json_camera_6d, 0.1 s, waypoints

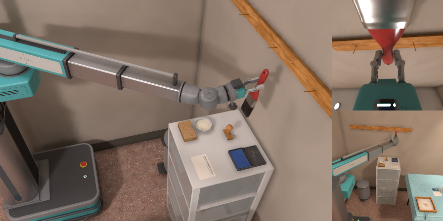R 340 -100 1182, 95 -30 6, -27 -71 66, 26. Camera 1455, 1 -69 -73
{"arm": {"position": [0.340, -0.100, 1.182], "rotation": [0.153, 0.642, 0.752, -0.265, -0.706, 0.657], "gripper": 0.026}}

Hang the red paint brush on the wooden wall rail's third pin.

{"arm": {"position": [0.330, -0.123, 1.164], "rotation": [0.293, 0.595, 0.748, -0.277, -0.697, 0.662], "gripper": 0.000}}
